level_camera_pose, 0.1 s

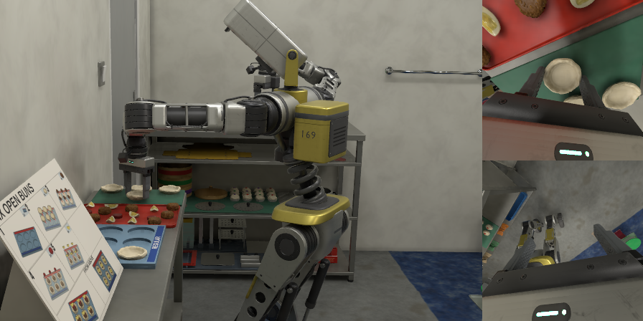R 98 294 2269, 0 100 0, 52 0 85, 110. L -319 538 1948, 0 100 0, -84 0 55, 65. Camera 1429, 1 21 98, 100 -3 0
R525574817500600500552500585110 L420634737500600500416500555065

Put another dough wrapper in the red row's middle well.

R525573817 L420629733500600500416500555064
